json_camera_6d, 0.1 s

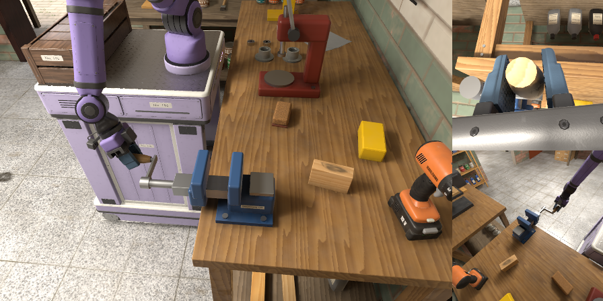R -268 29 906, 47 77 43, 10 -53 84, 30. Camera 1584, -2 -72 -69
{"arm": {"position": [-0.268, 0.029, 0.906], "rotation": [-0.877, 0.350, 0.330, 0.104, -0.532, 0.840], "gripper": 0.030}}

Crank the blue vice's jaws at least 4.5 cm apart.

{"arm": {"position": [-0.270, 0.088, 0.935], "rotation": [-0.877, 0.345, 0.335, 0.105, -0.543, 0.833], "gripper": 0.025}}
